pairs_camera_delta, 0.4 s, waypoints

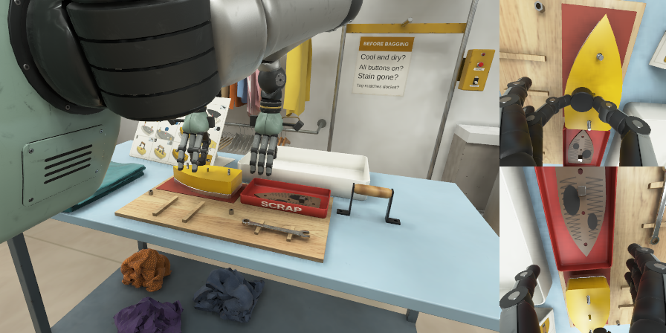R 53 -16 860, -3 94 34, -32 32 -89, 126, tips 0 -73 145, 23 71 147, 0 71 147, -23 71 147. L -153 -26 902, 1 94 35, 32 -34 89, 26, tips 0 22 144, 23 -78 145, 0 -22 146, -23 -80 145. Base. Camera 417, 3 -94 -35

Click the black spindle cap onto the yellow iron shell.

R: position x=+31 y=+4 z=-10 rotation rx=-0.2 ry=+0.0 rz=-0.1 thumb thumb_x=+0 thumb_y=+0 thumb_z=+0 index index_x=+0 index_y=+0 index_z=+0 middle middle_x=+0 middle_y=+0 middle_z=+0 ring ring_x=+0 ring_y=-1 ring_z=+0 | L: position x=+24 y=+0 z=+19 rotation rx=+0.4 ry=+0.0 rz=-0.3 grip=-14 thumb thumb_x=+0 thumb_y=-29 thumb_z=-14 index index_x=+0 index_y=+0 index_z=+0 middle middle_x=+0 middle_y=+44 middle_z=-26 ring ring_x=+0 ring_y=+0 ring_z=+0 | base forward=+0 left=+0 turn_left=+0.0
